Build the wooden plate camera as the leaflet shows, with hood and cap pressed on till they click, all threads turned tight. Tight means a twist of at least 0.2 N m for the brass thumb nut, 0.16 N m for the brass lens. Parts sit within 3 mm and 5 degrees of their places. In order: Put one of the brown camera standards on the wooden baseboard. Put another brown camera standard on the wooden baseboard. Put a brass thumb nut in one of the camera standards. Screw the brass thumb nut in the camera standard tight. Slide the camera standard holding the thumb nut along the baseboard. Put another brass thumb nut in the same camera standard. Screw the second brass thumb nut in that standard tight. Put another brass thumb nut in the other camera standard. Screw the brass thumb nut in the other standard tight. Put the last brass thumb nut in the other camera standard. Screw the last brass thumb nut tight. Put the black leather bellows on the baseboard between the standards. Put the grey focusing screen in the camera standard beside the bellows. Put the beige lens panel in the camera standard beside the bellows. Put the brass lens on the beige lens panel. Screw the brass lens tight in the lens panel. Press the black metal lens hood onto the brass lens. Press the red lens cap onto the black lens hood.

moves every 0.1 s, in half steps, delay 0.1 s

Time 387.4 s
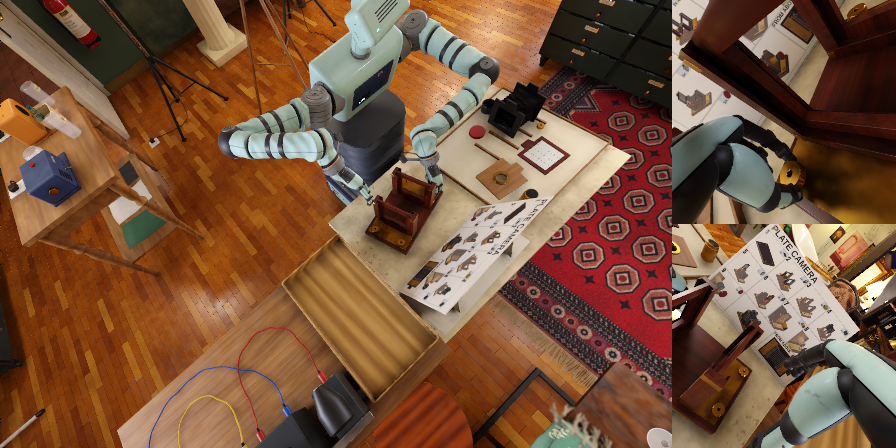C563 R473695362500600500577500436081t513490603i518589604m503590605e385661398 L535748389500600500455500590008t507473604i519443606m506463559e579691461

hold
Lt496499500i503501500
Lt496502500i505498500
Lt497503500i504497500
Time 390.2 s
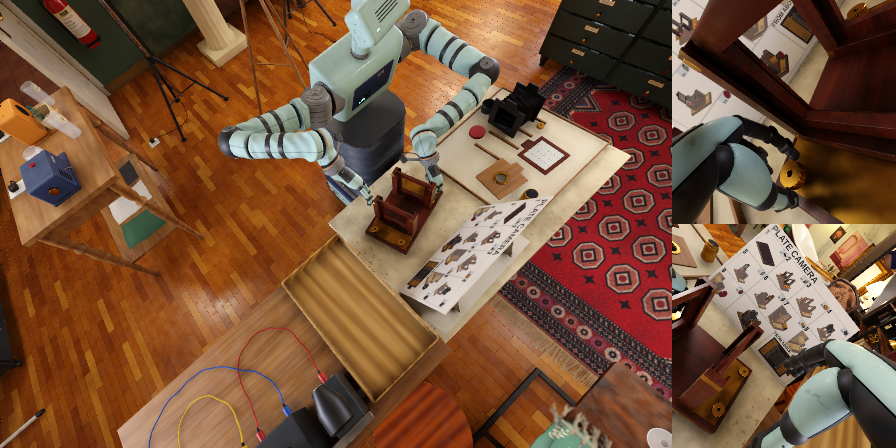C563 R473695362500600500577500436081t513490603i518589604m503590605e385661398 L535748389500600500455500590012t504476605i521440606m506463559e579691461

Lt505494499i496506499
Lt502489498i500511498
Lt501488498i501512498
Lt498491498
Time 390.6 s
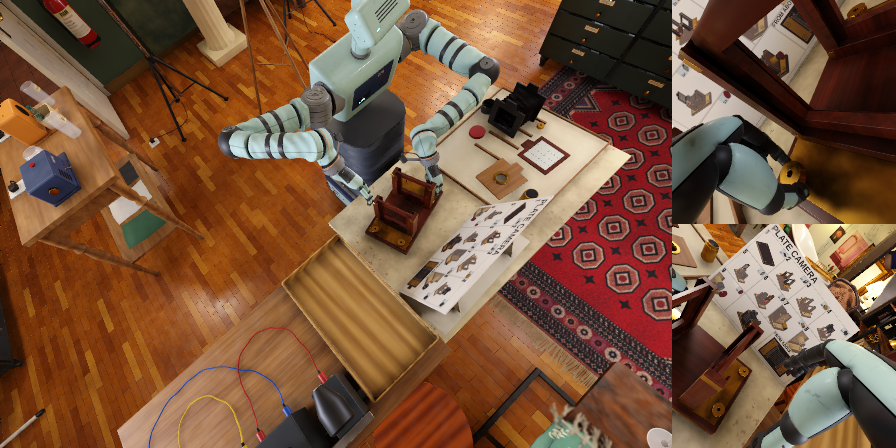C563 R473695362500600500577500436081t513490603i518589604m503590605e385661398 L535748389500600500455500590010t514475604i512441605m506463559e579691461

Lt497491498i503511498
Lt496491497
Lt496490497i505511497
Lt496489497i505512497
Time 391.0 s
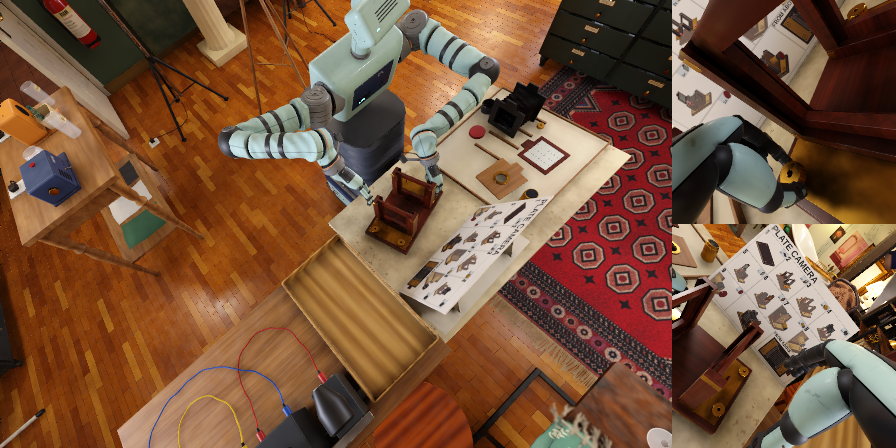C563 R473695362500600500577500436081t513490603i518589604m503590605e385661398 L535748389500600500455500590009t511474604i514442606m506463559e579691461

Lt496488498i504512497
Lt498487498i503513497
Lt499487499
Li499512497
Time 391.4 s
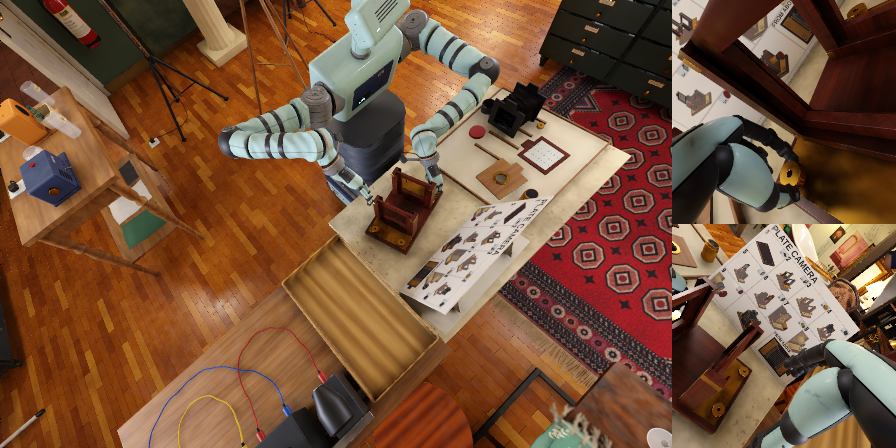C563 R473695362500600500577500436081t513490603i518589604m503590605e385661398 L535748389500600500455500590005t504472604i522445605m506463559e579691461

Lt496500500i503500500
Lt495502499i505498500
Lt497504500i503497500
Lt503506500i497494500
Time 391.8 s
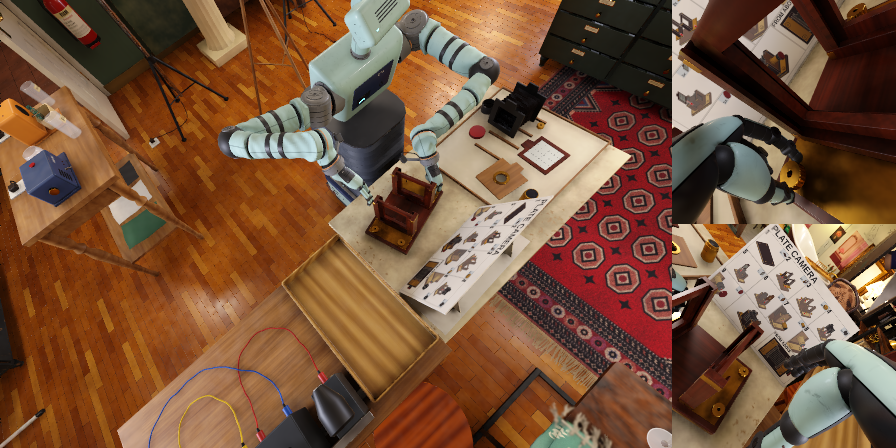C563 R473695362500600500577500436081t513490603i518589604m503590605e385661398 L535748389500600500455500590003t499470604i526447605m506463559e579691461

Lt511508500i490492500
Lt515507500i486493500
Lt512503500i488498500
Lt507497499i493504500
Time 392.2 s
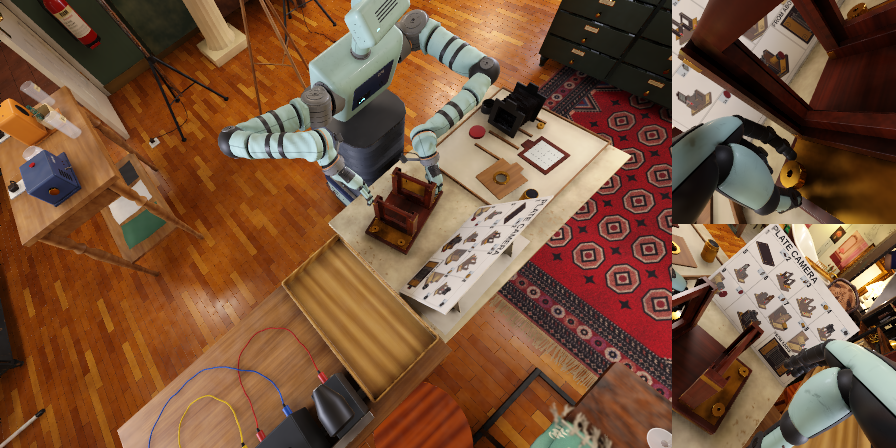C563 R473695362500600500577500436081t513490603i518589604m503590605e385661398 L535748389500600500455500590014t507477604i519439605m506463559e579691461

Lt503491498i499510499
Lt501488497i501513498
Lt499490498
Lt498491498i502511498
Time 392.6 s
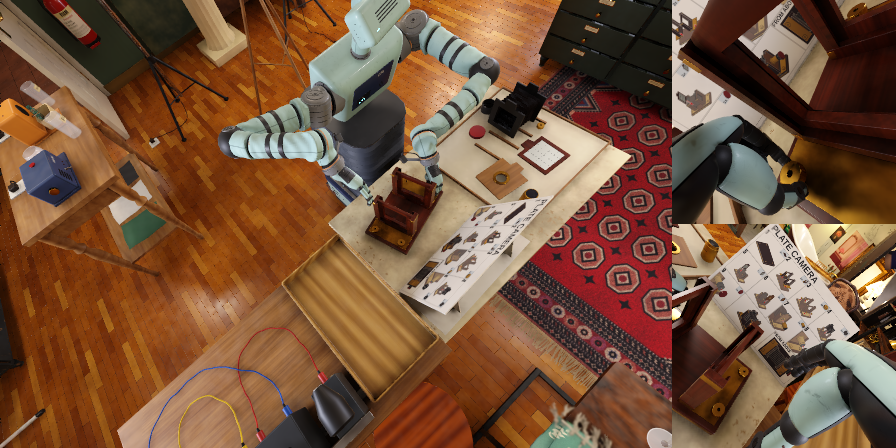C563 R473695362500600500577500436081t513490603i518589604m503590605e385661398 L535748389500600500455500590009t513475604i512442606m506463559e579691461

Lt497491498i504511498
Lt496490498i505511497
L500498503t496489498i505512497
Lt496488498i504512497
Lt497487498i503512497
